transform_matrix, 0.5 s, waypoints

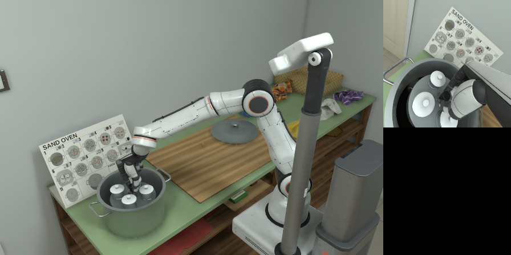R 526 414 166, -12 -1 -99, 99 5 -12, 8, tips 22 46 176, 22 87 178, 9 64 89, -14 60 80, -31 59 72. Base. Camera -504 925 1110, 67 -54 -51, -64 -77 -2
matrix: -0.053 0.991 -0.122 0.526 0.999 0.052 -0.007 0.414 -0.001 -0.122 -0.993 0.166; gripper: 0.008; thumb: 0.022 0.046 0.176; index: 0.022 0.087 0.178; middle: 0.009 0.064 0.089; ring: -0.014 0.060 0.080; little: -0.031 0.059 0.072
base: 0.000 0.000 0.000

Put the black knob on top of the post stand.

matrix: -0.052 0.991 -0.122 0.526 0.999 0.052 -0.007 0.414 -0.001 -0.122 -0.992 0.163; gripper: 0.000; thumb: 0.023 0.057 0.173; index: 0.024 0.077 0.175; ring: -0.015 0.060 0.080; little: -0.030 0.059 0.073
